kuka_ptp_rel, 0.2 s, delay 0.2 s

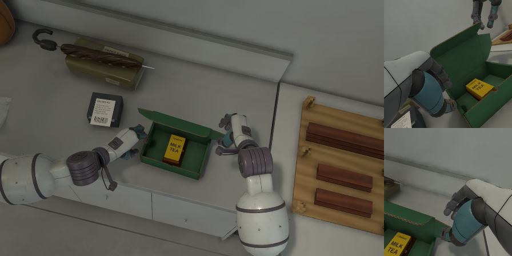R joints 34 40 -17 108 45 -65 32, 723 -246 238, 15 36 -92, 99 1 16, 31, tips 21 32 153, 30 84 155, 6 83 154. L joints 39 42 -58 120 1 -51 60, 619 23 150, 39 -25 -89, -85 27 -45, 30, tips 21 -33 153, 30 -83 155, 6 -83 155. Torso joints 559. Base. Camera 178 -191 1342, 43 4 -90, 29 -95 9

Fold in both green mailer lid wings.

R: PTP_REL {A1 -0.12, A2 0.10, A3 0.10, A4 0.30, A5 -0.03, A6 -0.05, A7 0.13}
R: GRIP(30.5)
L: PTP_REL {A1 3.97, A2 0.38, A3 2.36, A4 -1.20, A5 9.08, A6 -2.87, A7 -0.19}
L: GRIP(30.3)
